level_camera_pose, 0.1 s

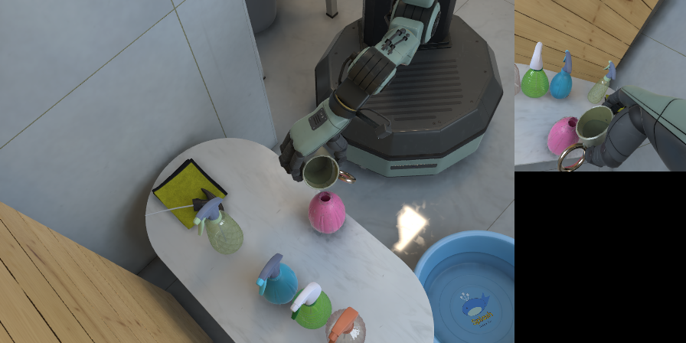R -20 1014 525, 1 99 -11, -97 -2 -25, 70, tips 19 13 148, 27 101 150, 5 102 150, -16 97 145. Camera 1607, -13 88 46, 99 15 0
R495753381501599489403498475070t500500500i500500500m500500500r500500500

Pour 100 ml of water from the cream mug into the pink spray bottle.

R496750382505597476403499476055t501540491i499477497m501488498r500495499
